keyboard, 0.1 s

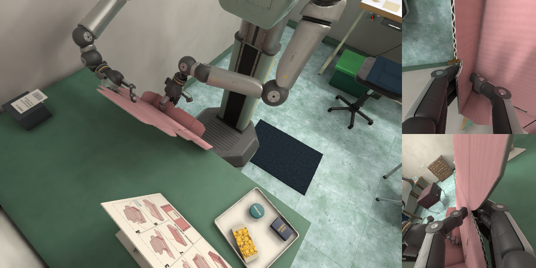R -231 664 572, 70 32 -64, -70 45 -55, 0, tips 0 -10 144, 23 6 147, 0 5 145, -23 3 146. L -119 799 664, -45 86 -23, -49 -45 -75, 0, tips 0 9 144, 23 -4 147, 0 -6 146, -23 -7 146. Base. Camera 1577, 6 84 54, 100 -7 0

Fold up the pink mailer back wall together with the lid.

R> d1 f5 s1 k2 j2 L> d3 w1 i1 l1
